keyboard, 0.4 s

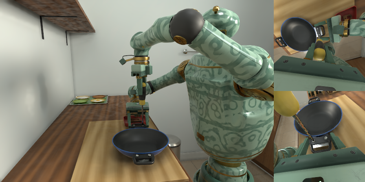R 4 313 786, 4 57 -82, -100 1 -5, 71. L 21 154 782, 1 100 2, 43 -2 90, 29. Base. Camera 384, 0 19 98, 100 1 0

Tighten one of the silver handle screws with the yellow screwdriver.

R> x10 L> w1 i1 e36 x10
